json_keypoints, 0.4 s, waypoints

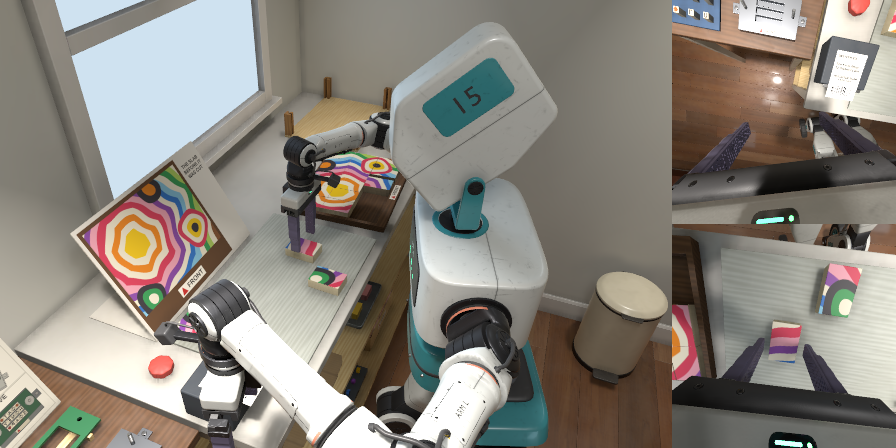R 402 -289 922, 0 -1 -100, 35 94 -1, 72. L 419 340 1052, 0 0 -100, 0 -100 0, 128. Base. Camera 244 796 1805, 5 -79 -61, -100 -7 1
{"right": {"points": [402.0, -287.7, 1041.5, 386.3, -332.0, 921.9, 418.4, -245.6, 921.2]}, "left": {"points": [418.9, 340.4, 1172.4, 419.1, 266.4, 1052.4, 419.0, 414.4, 1052.4]}, "base": [0.0, 0.0, 0.000]}

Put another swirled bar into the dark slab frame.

{"right": {"points": [402.1, -289.5, 1009.8, 385.9, -331.6, 889.4, 418.8, -245.5, 890.2]}, "left": {"points": [419.0, 340.3, 1172.2, 419.2, 266.3, 1052.2, 419.0, 414.3, 1052.2]}}
